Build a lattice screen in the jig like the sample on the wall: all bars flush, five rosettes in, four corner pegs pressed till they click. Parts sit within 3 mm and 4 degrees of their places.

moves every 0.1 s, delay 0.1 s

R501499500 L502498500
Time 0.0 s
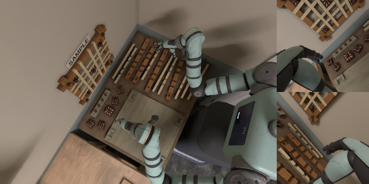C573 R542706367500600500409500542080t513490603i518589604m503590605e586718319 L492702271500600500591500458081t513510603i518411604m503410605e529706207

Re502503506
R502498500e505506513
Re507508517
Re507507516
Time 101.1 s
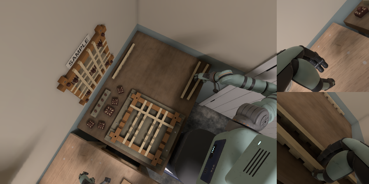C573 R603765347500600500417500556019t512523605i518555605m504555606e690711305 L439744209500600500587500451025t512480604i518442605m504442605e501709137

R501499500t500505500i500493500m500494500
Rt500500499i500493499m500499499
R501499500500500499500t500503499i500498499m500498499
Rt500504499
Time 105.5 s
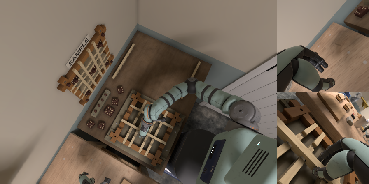C573 R511759266498600502454501411011t513527605i518551605m504550606e581728327 L439744209500600500587500451025t512480604i518442605m504442605e501709136

hold
hold
hold
R502501500t501508498i500496499m500497499
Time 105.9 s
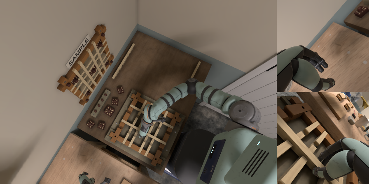C573 R511761266498600502454501411011t513527605i518551605m504550606e581729326 L439744209500600500587500451025t512480604i518442605m504442605e501709137

R501503500t501512496i499493498m500496498e501505496
R501503501t501513496
R501501501t501509497i500495498
Rt500502500i500498500m500499500
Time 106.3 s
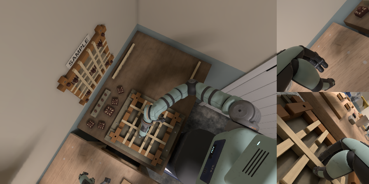C573 R511762266498600502454500411009t513528604i517550606m503550606e582730325 L439744209500600500587500451025t512480604i518442605m504442605e501709137

Rt500499500i500501500m500501500
R502497500t500498500i500502500m500502500
Rt500498500i500502500m500502500
R501494501t500497500i500503500m500503500
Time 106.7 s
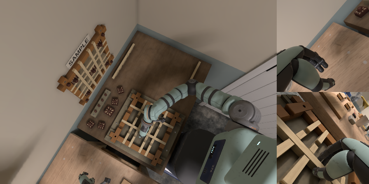C573 R511762266498600502454501411013t513526605i518552606m503552606e582730325 L439744209500600500587500451025t512480604i518442605m504442605e501709137

R502489501t500496500i500503500m500504500
R504483504500502500500t500498500
R508478510500505500500
R516480522500510500500
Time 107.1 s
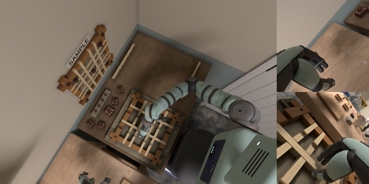C573 R512757267498600502452501412020t513523605i518555606m503556606e581728327 L439744209500600500587500451025t512480604i518442605m504442605e501709137

R523484532499514500500
R527490538499517499500e539497524
R528495540500519499500
R528498540500519500500
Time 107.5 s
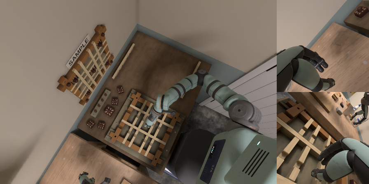C573 R522751281498600502433500426020t513523605i518555606m503556606e594725337 L439744209500600500587500451025t512480604i518442605m504442605e501709136

R529499540499519500500
R529500540499519499500e549492513
R528500541500519499500e548490510
R528499541500519500500e547487507
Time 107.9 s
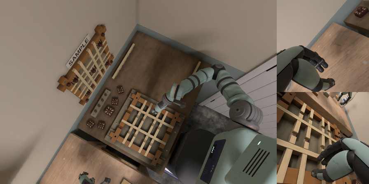C573 R535751299498600501414499448020t513523605i518555606m503556606e616722344 L439744209500600500587500451025t512480604i518442605m504442605e501709137

R529499540500519500500e547484505
R529499540500519500500e545481502
R528499540500518499500e543479500
R528499540500519499500e540478497
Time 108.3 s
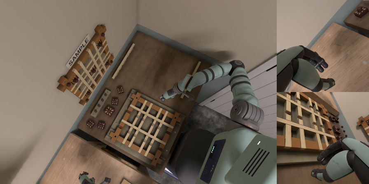C573 R546751315498600501404499472020t513523605i518555606m503556606e638715346 L439744209500600500587500451025t512480604i518442605m504442605e501709137

R529500539500519500500e539478494
R531500537501519500500e538479491
R534499533500519500500e537481487
R539499529500519500500e539484482
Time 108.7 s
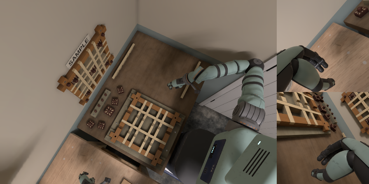C573 R561751333499600501400499504020t513523605i518555606m503556606e656705343 L439744209500600500587500451025t512480604i518442605m504442605e501709137

R542500525500519499500e540492477
R544503523500520499500
R544507522501519499500
R540513520501517499500
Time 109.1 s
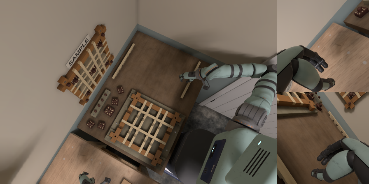C573 R579752344499600500405499532020t513523605i518555606m503556606e673701332 L439744209500600500587500451025t512480604i518442605m504442605e501709137

R534517518500516500500
R523515512500511500500
R513510506500505499500
R506505502
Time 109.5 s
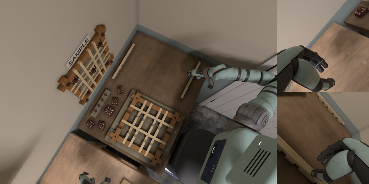C573 R591758350499600500413499549020t513523605i518555606m503556606e683705321 L440744209500600500587500451025t512480604i518442605m504442605e501709137

hold
hold
hold
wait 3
R500499499
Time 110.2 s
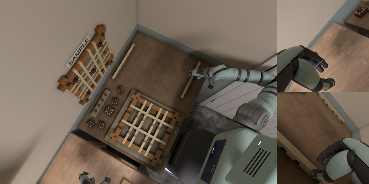C573 R593759351500600500413500550020t513523605i518555606m503556606e684705320 L439744209500600500587500451025t512480604i518442605m504442605e501709137

hold
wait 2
R500505500500501500500
R499511500
R499513499
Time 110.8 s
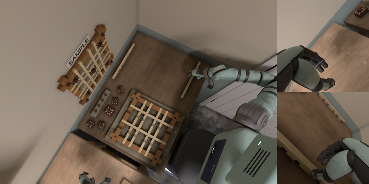C573 R592760350500600500414500550020t513523605i518555606m503556606e683706320 L439744209500600500587500451025t512480604i518442605m504442605e501709137

R500511499t500504500i500496500m500496500
R501506499t500507500i500494500m500494500
R501502500i500494500m500494500
Rt500506499i500493499m500494499
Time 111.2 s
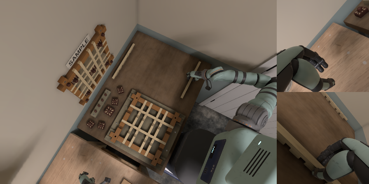C573 R592766350500600500414500551014t513526605i518552606m503553606e682710319 L439744209500600500587500451025t512480604i518442605m504442605e501709137

Rt500503499i500497499m500498499
Rt500504499
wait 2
R501498499
R501495499
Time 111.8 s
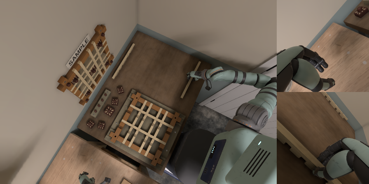C573 R592766351500600500414500551011t513527605i518550606m503551606e682710319 L439744209500600500587500451025t512480604i518442605m504442605e501709137

R500489499
R497481497500499500500
R493475495501497500500
R482475489500492500500
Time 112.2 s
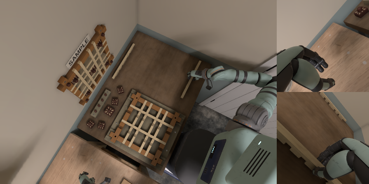C573 R591762350500600500414500550011t513527605i518550606m503551606e682707320 L439744209500600500587500451025t512480604i518442605m504442605e501709137

R471478482500488500500
R461484477500484500500e471494531
R457490475500482500500
R456494473500481500500
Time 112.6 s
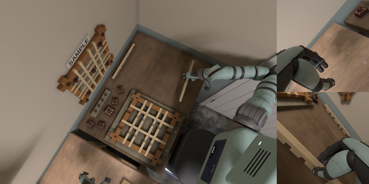C573 R579753343500600501406500535011t513527605i518550606m503551606e674702331 L439744209500600500587500451025t512480604i518442605m504442605e501709137

R456497471499481501500e455508526
R459498467499481501500e455519519
R463498463499481501500e455524513
R466498458499480501500e455526509
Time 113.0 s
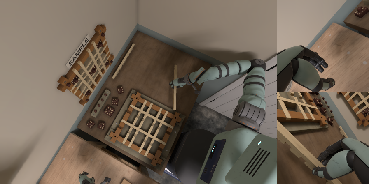C573 R560752331501600501400500507011t513527605i518550606m503551606e655705343 L439744210500600500587500451025t512480604i518442605m504442605e501709137

R469498455500480501500e452526504
R470498454500481501500e451525501
R470498454499481500500e449523498
R470498454499480500500
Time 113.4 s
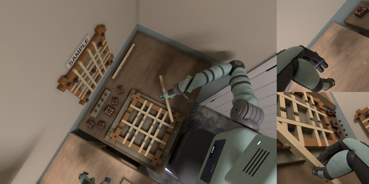C573 R545752313500600501402500478011t513527605i518550606m503551606e635716346 L439744209500600500587500451025t512480604i518442605m504442605e501709137

R470498454499480501500
R471499454499481501500
R471498454499481500500
R471498454500480500500e447510479
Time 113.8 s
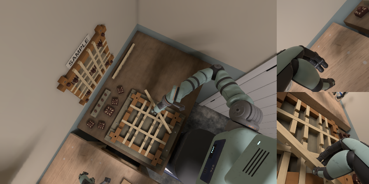C573 R531752293500600501413500451011t513527605i518550606m503551606e611723343 L439744209500600500587500451025t512480604i518442605m504442605e501709137

R471498454500480501500
R471499454499481501500
R472501455499482501500
R474503458499483501500
